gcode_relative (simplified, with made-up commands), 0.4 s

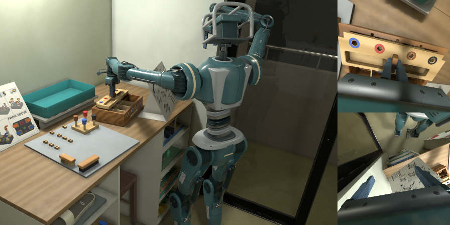R 329 -172 472, 0 1 -100, -34 94 1, 110. L 613 337 128, 0 0 -100, 65 -76 0, 13. Base. Camera -1042 1043 869, 74 -51 -43, -54 -84 7

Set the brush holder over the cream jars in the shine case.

T2 G91 G1 X1.0 Y0.9 Z-7.5 A0.0 B0.0 C0.0 S0.0
